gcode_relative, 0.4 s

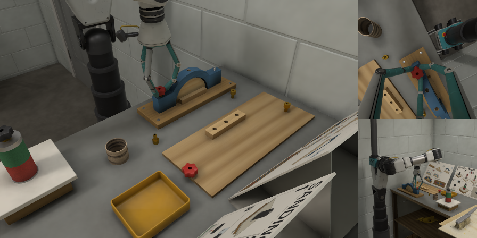R 434 34 85, 0 0 -100, -63 77 0, 27, tips 0 -20 198, 19 1 197, -11 17 198. Camera 1062 -261 517, -69 39 -62, 52 85 -4

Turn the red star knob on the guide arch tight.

G91 G1 X0.5 Y0.5 Z-0.3 A0.2 B-0.1 C-0.2 S10.8
M100 (thumb) 0.0 -30.4 10.8
M100 (index) 44.2 2.9 19.1
M100 (middle) -24.7 38.8 18.7
